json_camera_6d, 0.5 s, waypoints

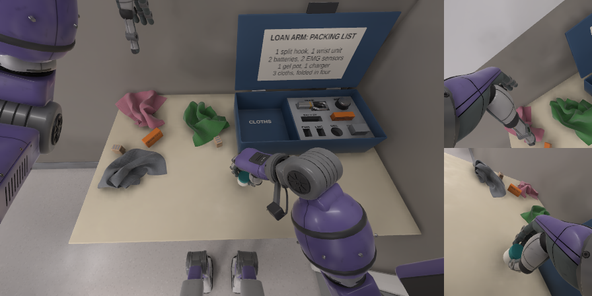R 65 83 480, 0 50 87, -71 -61 35, 29, tips 15 25 124, 24 69 126, 6 70 125, -10 42 56. L -174 -252 361, 0 50 87, 0 87 -50, 96, tips 15 12 123, 21 -106 124, 4 -106 125, -13 -107 122. Base. Head 0 60. Camera 1284, 0 -50 -87
{"right": {"position": [0.065, 0.083, 0.480], "rotation": [-0.707, 0.612, -0.353, -0.707, -0.614, 0.351], "gripper": 0.029, "thumb": [0.015, 0.025, 0.124], "index": [0.024, 0.069, 0.126], "middle": [0.006, 0.070, 0.125], "ring": [-0.010, 0.042, 0.056]}, "left": {"position": [-0.174, -0.252, 0.361], "rotation": [1.000, -0.001, 0.001, 0.001, 0.867, -0.498], "gripper": 0.096, "thumb": [0.015, 0.012, 0.123], "index": [0.021, -0.106, 0.124], "middle": [0.004, -0.106, 0.125], "ring": [-0.013, -0.107, 0.122]}, "base": [0.000, 0.000, 0.000], "head": [-0.001, 1.049]}

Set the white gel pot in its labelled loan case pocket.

{"right": {"position": [0.139, 0.033, 0.465], "rotation": [-0.742, 0.581, -0.335, -0.671, -0.646, 0.365], "gripper": 0.014, "thumb": [0.015, 0.037, 0.121], "index": [0.023, 0.062, 0.124], "middle": [0.006, 0.063, 0.123], "ring": [-0.010, 0.042, 0.056]}, "left": {"position": [-0.174, -0.252, 0.361], "rotation": [1.000, -0.001, 0.001, 0.001, 0.867, -0.499], "gripper": 0.096, "thumb": [0.015, 0.012, 0.123], "index": [0.021, -0.106, 0.124], "middle": [0.004, -0.106, 0.125], "ring": [-0.013, -0.107, 0.122]}, "base": [0.000, 0.000, 0.000], "head": [-0.001, 1.049]}
